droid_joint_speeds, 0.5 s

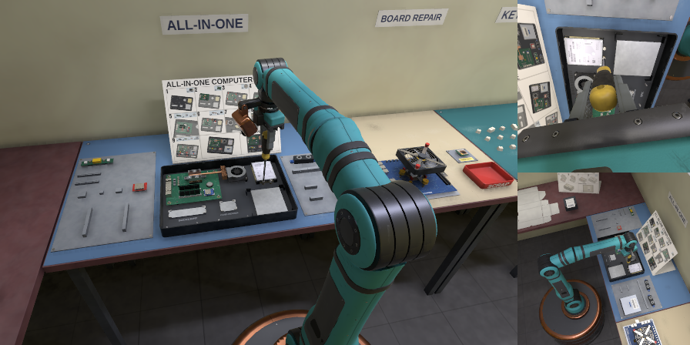R joints -12 -9 104 0 85 -102, 556 105 182, 0 0 -100, -92 -40 0, 31. Camera -293 213 786, 75 -8 -65, -7 -100 3

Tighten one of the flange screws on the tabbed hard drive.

[-0.01, -0.01, 0.01, 0.00, 0.00, 2.04, 0.81]
